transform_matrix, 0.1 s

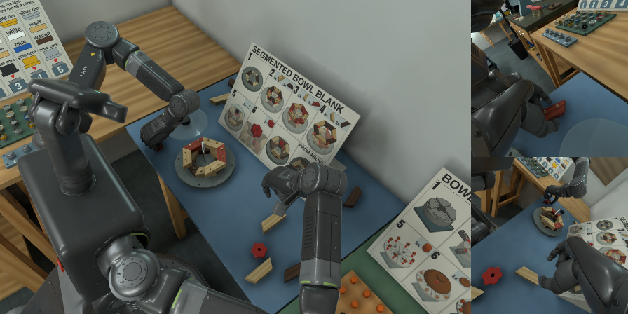R 422 -202 127, 0 0 -100, -3 100 0, 22, tips 15 22 124, 15 73 125, 6 44 74, -10 40 66, -21 39 59. L 304 255 23, 8 27 -96, 98 -21 3, 22, tips 15 -21 124, 15 -72 125, 6 -44 74, -10 -40 66, -21 -39 60. Base. Camera 59 -530 931, 36 50 -79, 80 -59 -1
right matrix: -0.999 -0.034 0.002 0.422 -0.034 0.999 0.003 -0.202 -0.002 0.003 -1.000 0.127; gripper: 0.022; thumb: 0.015 0.022 0.124; index: 0.015 0.073 0.125; middle: 0.006 0.044 0.074; ring: -0.010 0.040 0.066; little: -0.021 0.039 0.059
left matrix: 0.195 0.977 0.083 0.304 0.940 -0.210 0.268 0.255 0.280 0.025 -0.960 0.023; gripper: 0.022; thumb: 0.015 -0.021 0.124; index: 0.015 -0.072 0.125; middle: 0.006 -0.044 0.074; ring: -0.010 -0.040 0.066; little: -0.021 -0.039 0.060
base: 0.000 0.000 0.000

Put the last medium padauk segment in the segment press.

right thumb: 0.015 0.021 0.124; index: 0.015 0.072 0.125
left matrix: 0.195 0.977 0.083 0.304 0.941 -0.210 0.267 0.255 0.278 0.026 -0.960 0.020; gripper: 0.021; index: 0.016 -0.072 0.125; ring: -0.010 -0.040 0.065; little: -0.021 -0.039 0.059
